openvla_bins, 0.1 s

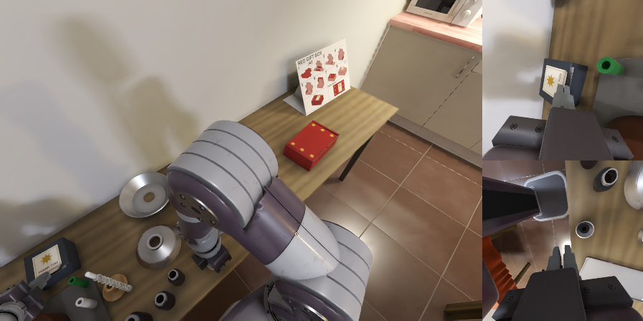R -63 289 613, 13 69 71, -71 -43 56, 9. L -605 361 666, -24 -18 95, 42 87 27, 0. Base. Camera 844, -1 -61 -79

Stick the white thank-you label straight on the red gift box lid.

128 128 128 128 128 128 26 128 127 127 128 128 128 0 128 128 128
